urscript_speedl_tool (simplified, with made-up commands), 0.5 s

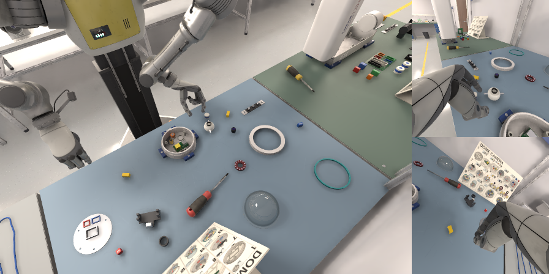R -402 562 326, 1 100 0, 57 0 -82, 0, tips 17 40 133, 20 52 135, 7 47 73, -11 45 65. L -67 634 594, 21 82 -53, -93 -1 -38, 23, tips 14 -23 134, 16 -79 136, 7 -47 80, -11 -43 71. Base. Camera 705, -3 81 59, 100 4 0

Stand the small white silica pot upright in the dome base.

right: speedl(in_tool([0.000, 0.000, 0.000, 0.00, 0.00, 0.00]), a=5)
right: rq_move(255)
right: set_thumb([0.000, 0.000, 0.000])
right: set_index([0.000, 0.000, 0.000])
right: set_middle([0.000, 0.000, 0.000])
right: set_ring([0.000, 0.000, 0.000])
left: speedl(in_tool([-0.040, -0.082, 0.010, -0.14, 0.40, 0.17]), a=5)
left: rq_move(202)
left: set_thumb([0.000, -0.002, 0.000])
left: set_index([0.000, 0.004, -0.002])
left: set_middle([0.000, 0.000, 0.000])
left: set_ring([0.000, 0.000, 0.000])
set_base([0.000, 0.000, 0.000])
